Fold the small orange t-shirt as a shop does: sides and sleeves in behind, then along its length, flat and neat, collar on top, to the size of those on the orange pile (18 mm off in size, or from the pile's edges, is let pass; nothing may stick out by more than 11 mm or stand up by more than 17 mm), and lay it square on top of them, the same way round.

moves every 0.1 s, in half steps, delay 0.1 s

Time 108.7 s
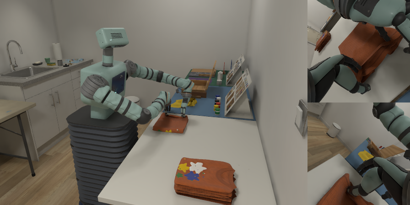C520 R520661635505598517528482594044t513511604i518568605m503568605e481625539 L549661626505598517528482594044t513489605i518432605m503433605e507610693

R503498517e517476517 L501496516
R501496516e512478517 L504496515
R502496514e509480518 L504496515
R503496512497500501500e509480518 L502498514
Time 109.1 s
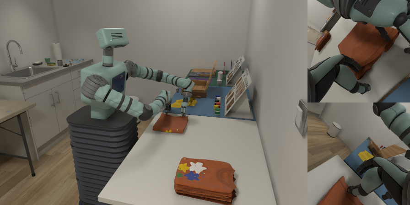C520 R521661639504599516528484595044t513511604i518568605m503568605e484622543 L550661629505598517528483594044t513489605i518432605m503433605e507609695

R500498513e509480519 L502498514
R501496512498500499500e508480517 L503496512499500502500
R500494509497500501500e509480513 L502496510
R497494505495500502500e509480513 L501494507
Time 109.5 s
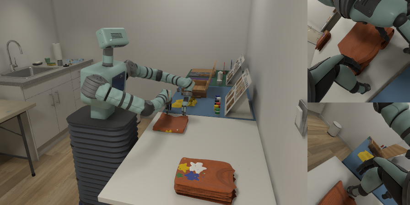C520 R522661642504599514528486595044t513511604i518568605m503568605e486617546 L551661633504599516528483594044t513489605i518432605m503433605e506609696

R498488504495500502500e510476511 L501488507497500501500
R496482503495500502500e510470511 L502480505496500500500
R495476502493500501500e511468510 L500476504496500500500
R496472503493500501500e511466510 L500472504496500500500
